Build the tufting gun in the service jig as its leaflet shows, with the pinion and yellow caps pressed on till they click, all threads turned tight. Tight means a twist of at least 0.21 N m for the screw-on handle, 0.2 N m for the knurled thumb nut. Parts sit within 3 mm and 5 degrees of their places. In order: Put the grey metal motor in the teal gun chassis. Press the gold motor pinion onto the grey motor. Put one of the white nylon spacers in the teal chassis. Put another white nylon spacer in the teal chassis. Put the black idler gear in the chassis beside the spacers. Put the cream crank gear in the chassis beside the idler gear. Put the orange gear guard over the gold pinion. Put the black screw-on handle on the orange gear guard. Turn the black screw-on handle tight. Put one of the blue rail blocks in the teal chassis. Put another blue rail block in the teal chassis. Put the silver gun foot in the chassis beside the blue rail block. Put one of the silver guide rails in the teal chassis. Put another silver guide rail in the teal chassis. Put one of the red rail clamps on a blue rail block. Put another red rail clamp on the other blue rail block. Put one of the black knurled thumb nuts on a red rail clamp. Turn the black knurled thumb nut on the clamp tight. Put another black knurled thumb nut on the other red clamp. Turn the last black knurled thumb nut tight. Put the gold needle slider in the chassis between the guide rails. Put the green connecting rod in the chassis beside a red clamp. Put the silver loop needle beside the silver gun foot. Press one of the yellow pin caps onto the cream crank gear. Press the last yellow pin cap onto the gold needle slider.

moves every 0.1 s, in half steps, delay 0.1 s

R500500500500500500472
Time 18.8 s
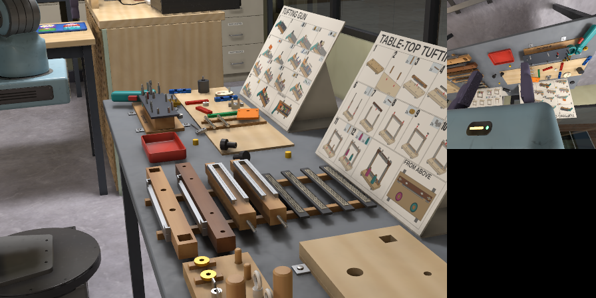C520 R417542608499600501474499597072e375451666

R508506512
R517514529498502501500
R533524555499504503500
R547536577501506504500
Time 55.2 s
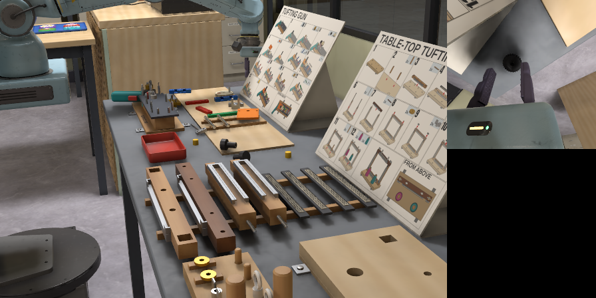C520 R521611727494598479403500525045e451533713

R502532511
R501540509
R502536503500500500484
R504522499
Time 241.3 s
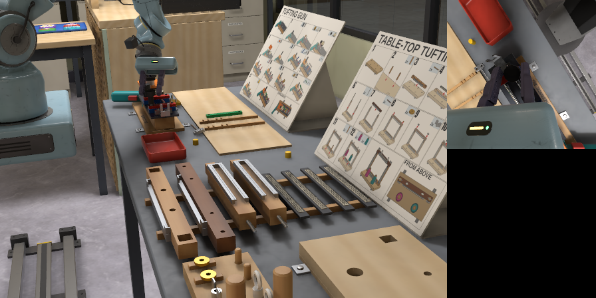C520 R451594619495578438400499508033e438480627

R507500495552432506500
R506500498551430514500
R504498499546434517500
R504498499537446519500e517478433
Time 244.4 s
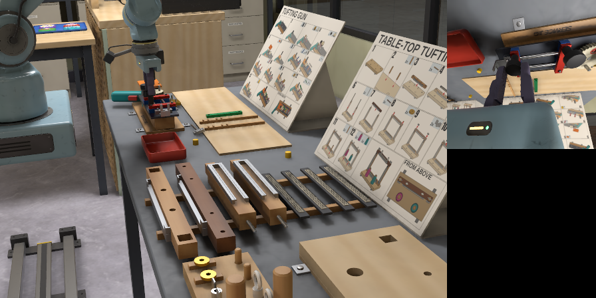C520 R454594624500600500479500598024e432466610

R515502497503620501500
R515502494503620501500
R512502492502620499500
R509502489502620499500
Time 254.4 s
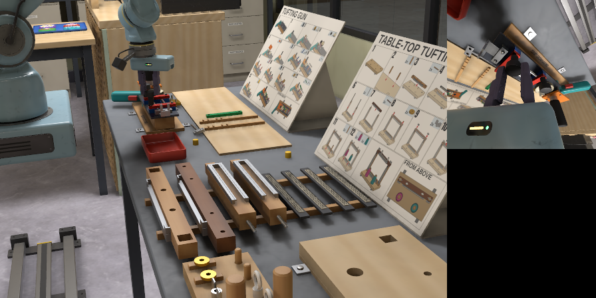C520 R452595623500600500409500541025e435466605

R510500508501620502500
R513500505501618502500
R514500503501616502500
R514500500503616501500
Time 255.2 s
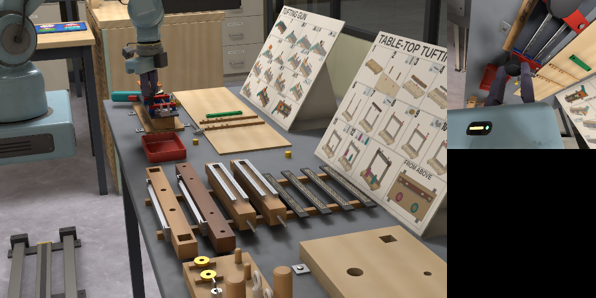C520 R457595624500600500561500579024e429467617

R507500488502618499500
R504500488500618500500
R501500487500616500500
R497500488500618500500
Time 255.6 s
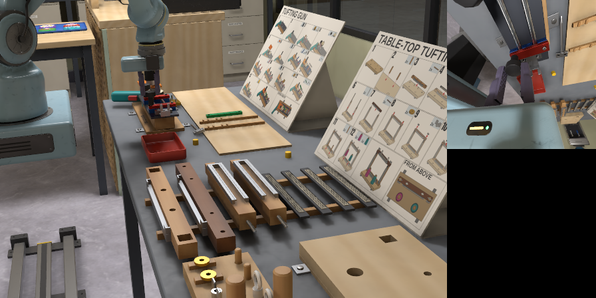C520 R458595621500600500600500501025e425469623

R495500489500618500500
R492500488500616500500
R490502492501616502500e474518537
R488502493501618502500e474520537
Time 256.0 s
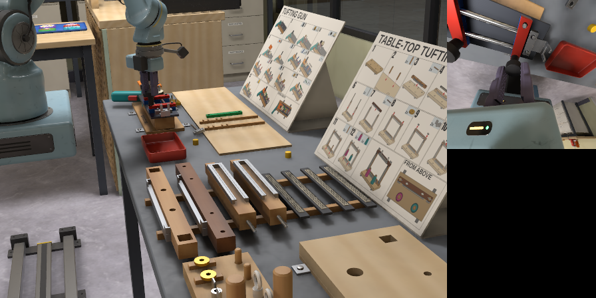C520 R457595619500600499563499423025e418473633

R486502497501618502500
R487502499500610500500
R491502501500574500500
R496502501500530500500
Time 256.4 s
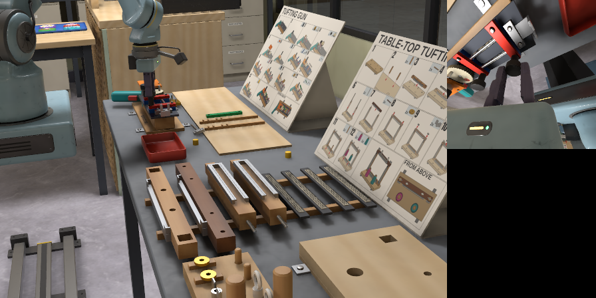C520 R455595618500600499492499400024e412478641

hold
hold
R498502497500498500510
R499502496500490500507
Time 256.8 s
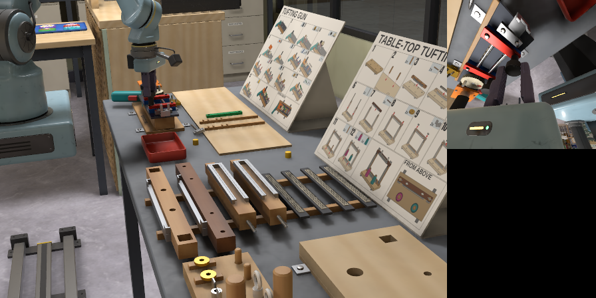C520 R454595618500600499468499405024e410479643

R505500497500452500500
R512500497500410500500
R516500499500388500500
R515498504500384500500
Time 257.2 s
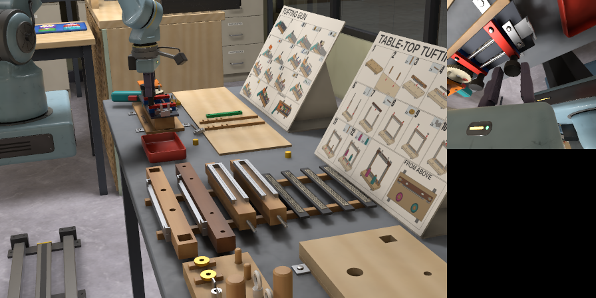C520 R455595617500600499504499400032e414477639

R513498508500382500500
R512500511500380500500
R509500513500380500500
R506498515500380500500
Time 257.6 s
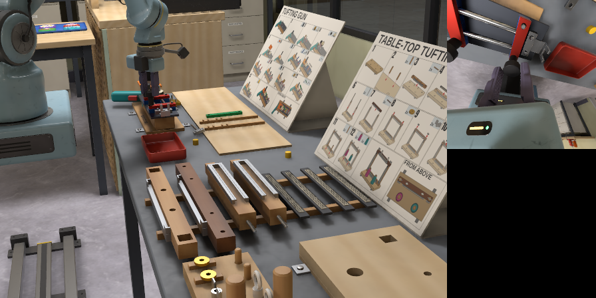C520 R458595619500600499580499440032e421472630

R503500515499382498500
R500500514500384500500
R495500513500382500500
R492500513500384500500
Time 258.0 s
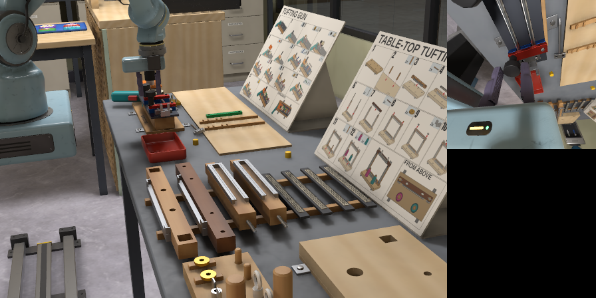C520 R459595622501600500599499515032e426469622

R489500512500384500500
R488500508500384500500
R486500505499382498500
R485500503499382498500
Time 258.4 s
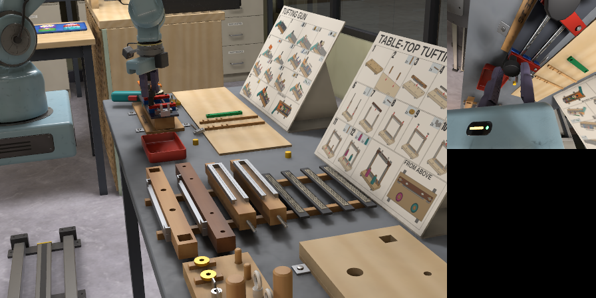C520 R456595625500600501540499592032e430467615

R486500500500384500500
R485500496500382500500
R487500492499382498500
R488500489499382498500
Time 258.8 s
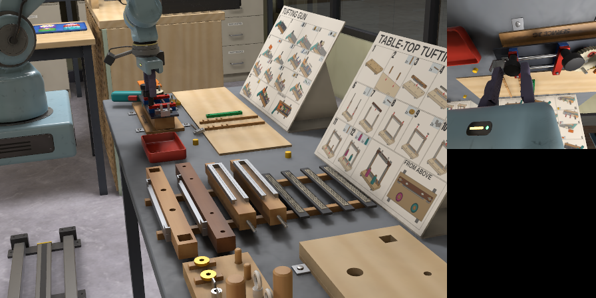C520 R453595625500600501453499588032e433466609

R491500487500382500500
R495500486500388500486
R499500491499428498500
R502500496499480498500
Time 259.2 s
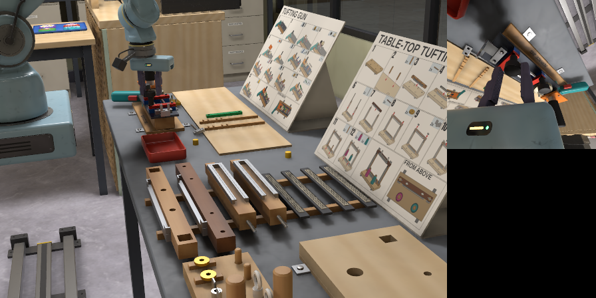C520 R451595622499600501404499529032e437466604

R503500505500542500500
R504500509501594502500
R507500510501616502500
R510500510501620502490
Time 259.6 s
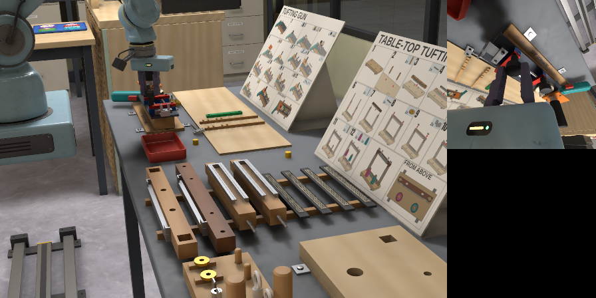C520 R452595623500600500409499541025e436466605

R510500508501620502500
R513500505501618502500
R514500503501618502500
R514500500503618501500
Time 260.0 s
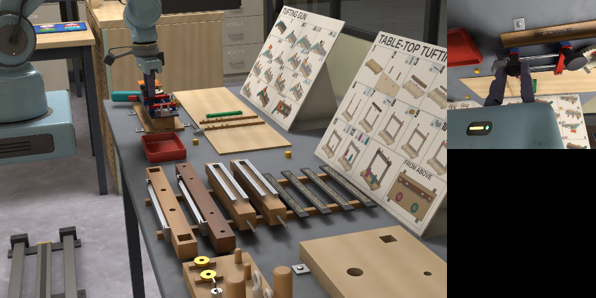C520 R454595624500600500476500597025e432466611

R512500497503618501500
R513500494503618501500
R510500490503618501500
R508500490502618499500
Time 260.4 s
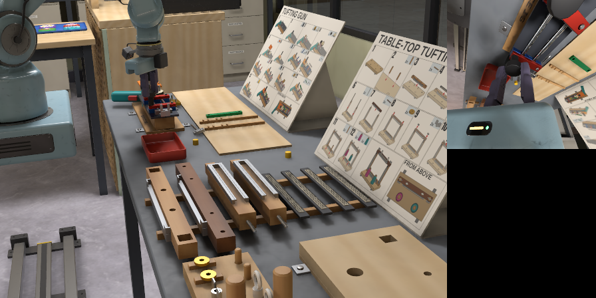C520 R457595624500600500561500579025e429467616

R507500488500616500500
R503500486500620500500
R500500486500616500500
R497500488500618500500
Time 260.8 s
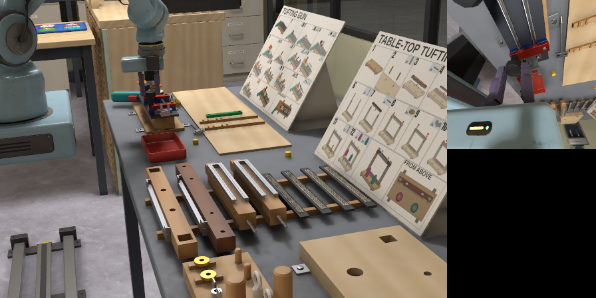C520 R458595621500600500600500502025e425469623

R494502487500618500500
R490502490500618500500
R490502492500616500500
R488502493501616502500
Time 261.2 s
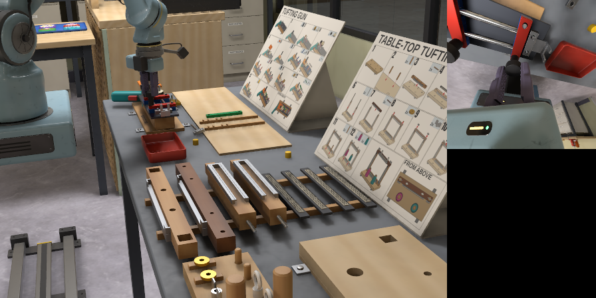C520 R457595619500600499563499422025e418473632

R488502496501616502500
R487502499500612500500
R491502501500574500500
hold
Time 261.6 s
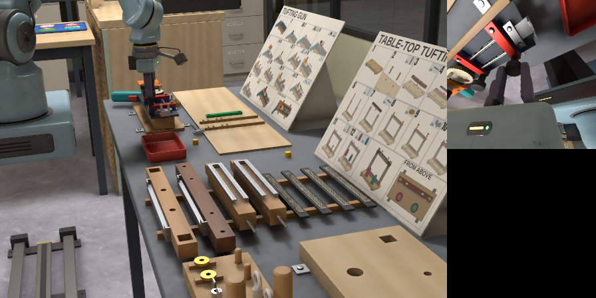C520 R454595618500600499481499402025e411479642

R499502498500504500500
hold
R499502498500498500510
R499502498500498500507
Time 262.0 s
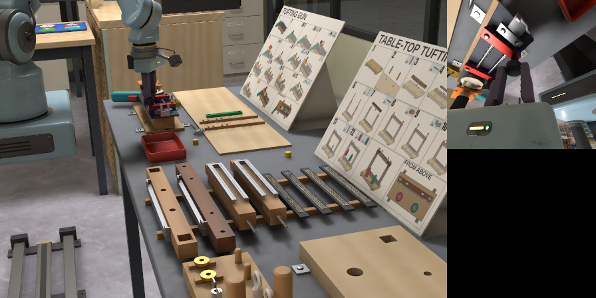C520 R454595618500600499468499405025e410480643

R498502497500496500500
R504500495500462500500
R511498498500418500500
R514500500500394500500
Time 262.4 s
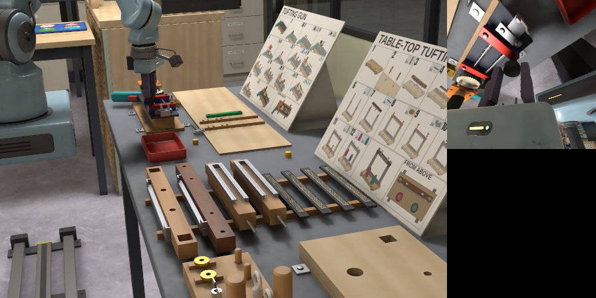C520 R454595618500600499473499404032e412479642

R514500503500390500500
R513500505500390500500
R513498508500392500500
R511498512500390500500
